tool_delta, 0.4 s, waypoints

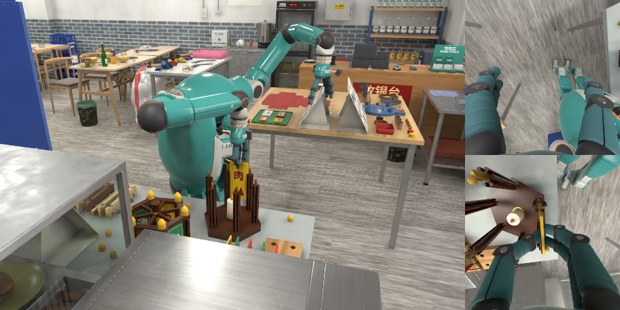R 24 542 1195, 1 100 6, 33 -6 94, 0, tips 0 -8 145, 12 7 146, -12 7 146. L 374 386 1531, 0 100 0, -69 0 -72, 126, tips 0 75 145, 12 -74 147, -12 -74 147. Base. Camera 756, 0 39 92, 100 0 0

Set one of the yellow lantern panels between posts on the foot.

R500498535500500500500t500530479i500475485m500476486 L500500500 B500500500
